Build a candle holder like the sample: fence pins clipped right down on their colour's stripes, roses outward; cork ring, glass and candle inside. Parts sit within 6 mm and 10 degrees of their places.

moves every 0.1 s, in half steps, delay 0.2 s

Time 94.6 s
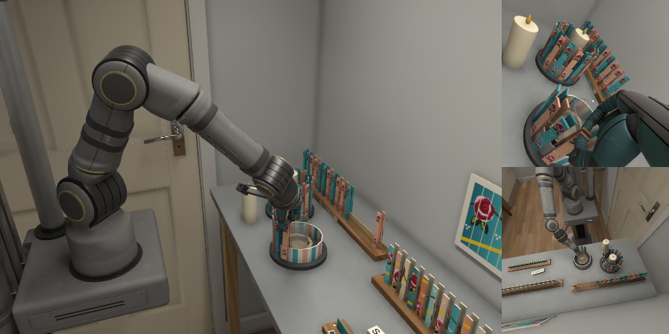C525 R522630450493600505559500581001t514529590i515548591m506538553e453535418

hold
hold
Rt501507497i501493497
R500500500500498500500t500499500i500499500
Ri500501500
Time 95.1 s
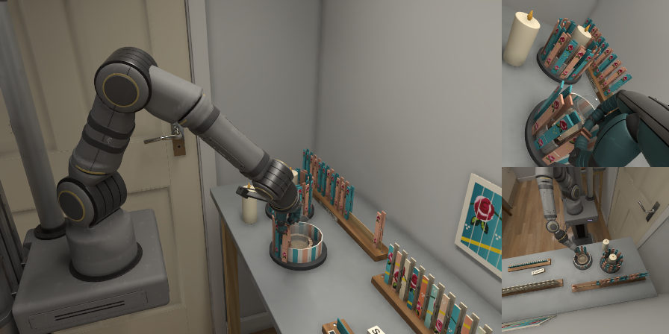C525 R522632450493600505559500581001t514529590i515548591m506538553e453535417

Rt500500499i500500499
Rt500500499i500501499
R502498498t500499500i500502499
R502484498t500492500i499509499m500499503
R502470500498502498500t500491500i499510499m500499506
R504454503498504498500t500494501i499506500m500499506
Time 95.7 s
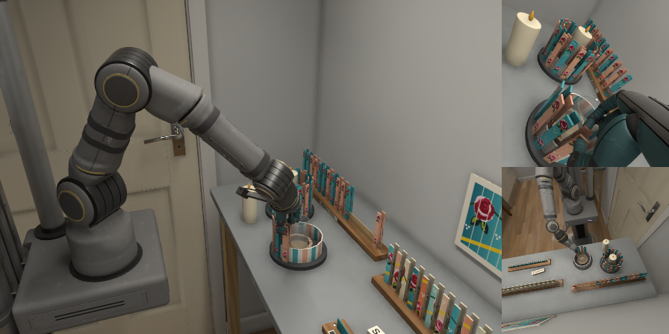C525 R522632450493600505558500582007t514525590i515552592m506538553e454535417

R507448507498506498500t500499500m500500505
R519446516498510498500m500500504
R535448529498514498500i500499500
R556452551498520498500t500501500
R576458575498528498500
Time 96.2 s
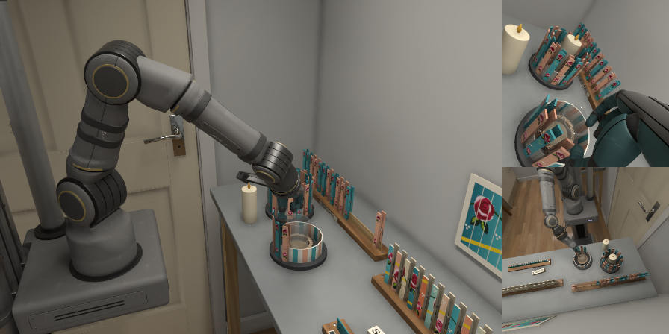C525 R524623451494600504561500579017t514519591i514560591m506536561e449532420

R588468595498532498500
R598478609498534498500
R600486618498534498500
R602492622498536498500
R600500622498536498500
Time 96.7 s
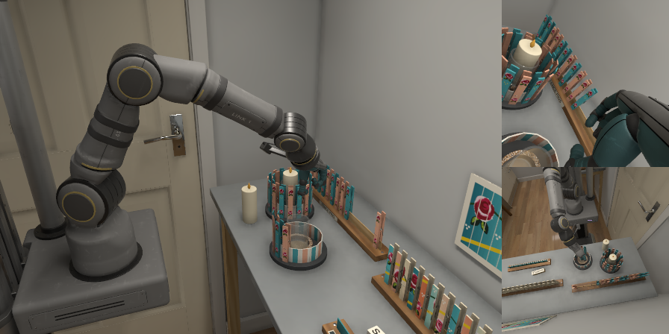C525 R540615468496600503575501566016t514519591i514559591m506536562e454535426

R596508619499536496500
R586520605497536495500
R575532589497534495500
R559544566496530497500
R544552547496526497500
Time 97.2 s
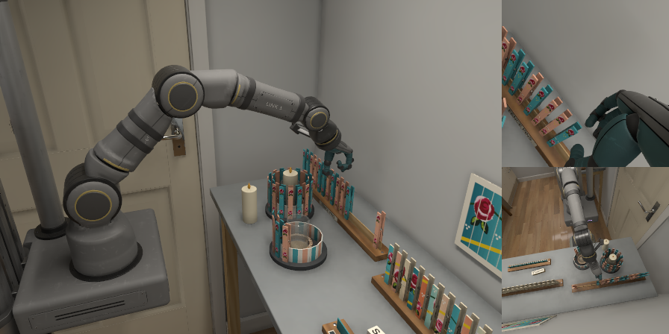C525 R559617491498600503589501545016t514519591i514559591m506536562e468547444

R528554525498518498500
R514552513498512498500t500502500i500497500
R506548503498506498500t500502499i500498499
R500542500t500506498i501494498m500500498
R500528498498500498500t500500499i500499500m499500500
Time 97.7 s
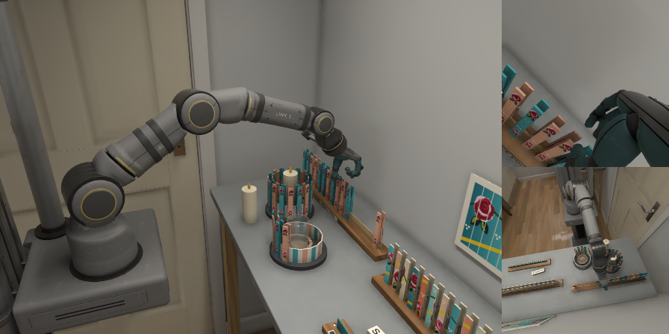C525 R567627499499600501595501531014t514520591i514558591m506536562e474561456

Rt500503499i500496499m500500499
Rt500499501i499502501m500500501
Rm500500501
hold
hold
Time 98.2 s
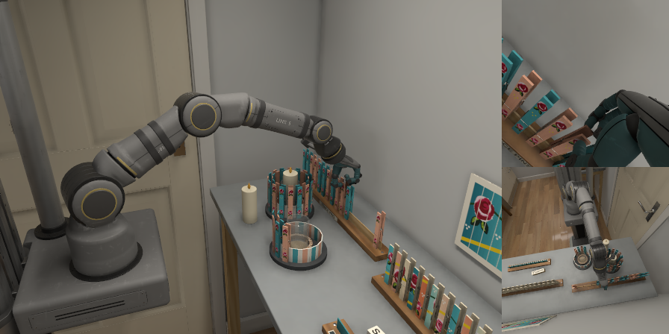C525 R567631499500600500595500531010t514523590i515555591m505536561e474563457

hold
hold
R498498498
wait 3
R498498498t500503500i500498500
R496498497t501505500i501495500
hold
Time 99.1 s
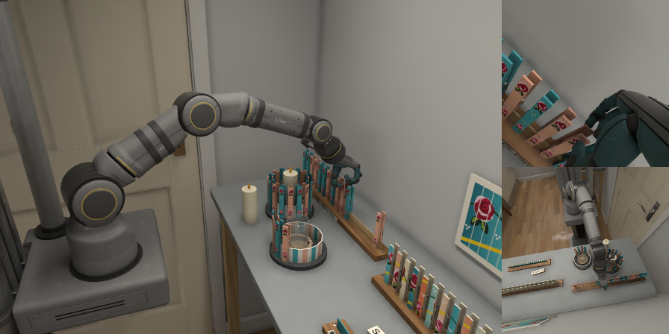C525 R567631499500600500595500531011t514522590i514557591m505536562e474563457

Ri500495500
Ri499500500
Rt500501500i500501500
Rt500502500
Rt500502500
Rt500503500
Rt500501499i500497499
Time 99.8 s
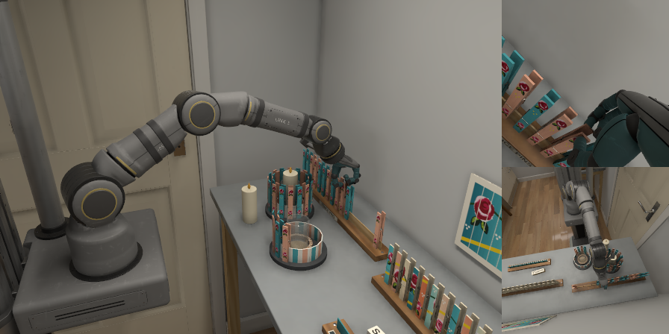C525 R566631499500600500595500531004t515528591i515554592m505536562e473562457

Rt500506496i501492496m500500498
Rt501511493i502487493m500500497
Rt502512493i503487493
Ri503487493m500500497
Rt501512494
Rt501513494i500488494m500500497
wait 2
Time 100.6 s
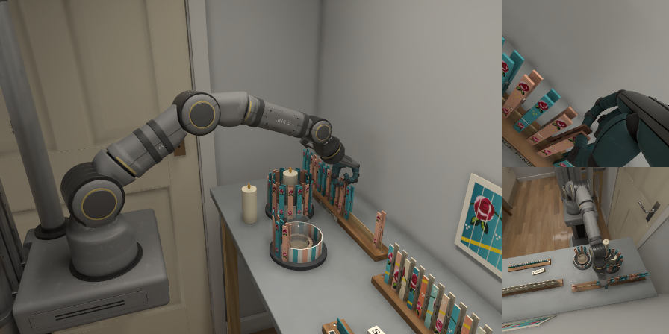C525 R566631499500600500595500531001t515530589i518551591m505536558e473562457

Rt502513493i503487493m500500498
hold
R500490498
R500474498t502513492i503487493m500501498
R500448498
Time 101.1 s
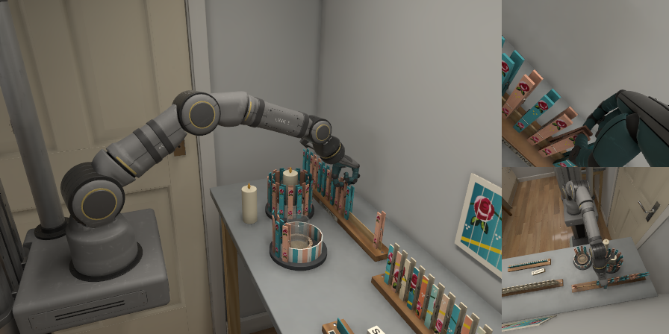C525 R566631499500600500595500531000t515531590i515550591m505536555e473562457

R500422498
R487424494500502500500
R462452485500504500500
R435476466500512500500
R417484440500526502500
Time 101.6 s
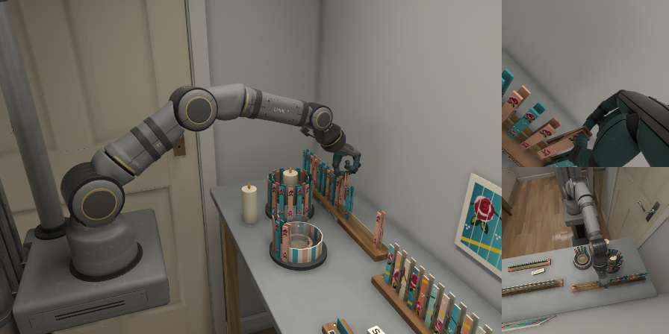C525 R566621499500600500595500531000t515531590i515550591m505537553e472558456

R407474422500544502500
R396464412500562502500
R382468422500576500500
R369486439500584500500
R367508449500588500500
